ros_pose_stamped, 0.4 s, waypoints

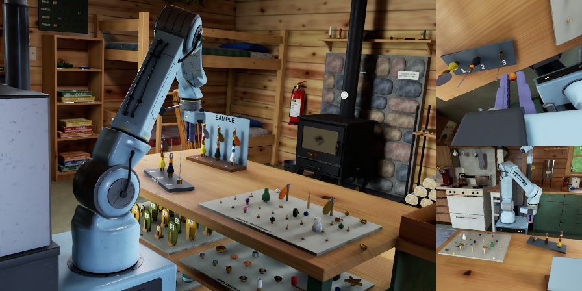R 484 239 175, 1 -2 -100, -27 -96 1, 12. Base. Camera -427 -871 432, 67 72 -19, 74 -67 6
pose: {position: {x: 0.4840, y: 0.2389, z: 0.1748}, orientation: {x: 0.991, y: -0.134, z: 0.007, w: 0.007}}
gripper: {position: 0.0120}
base: {forward: 0.0000, left: 0.0000, turn_left: 0.000}

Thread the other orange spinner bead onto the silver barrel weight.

pose: {position: {x: 0.4976, y: 0.3356, z: 0.1826}, orientation: {x: 0.991, y: -0.134, z: 0.011, w: 0.003}}
gripper: {position: 0.0098}
base: {forward: 0.0000, left: 0.0002, turn_left: 0.000}
